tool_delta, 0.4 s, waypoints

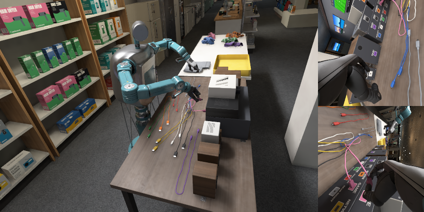R 191 632 1052, 59 77 -23, 33 3 95, 6, tips 19 32 107, 23 60 109, 6 45 63. L 250 668 1613, 26 94 21, -63 0 78, 26, tips 16 -19 108, 16 -75 108, 6 -44 74. Base. Camera 830, -6 52 85, 99 12 0

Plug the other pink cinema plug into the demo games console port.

R498490532502499497494t503512493i499486492m500500500 L550442437509483519507t499505502i499496502m500500500 B500500500
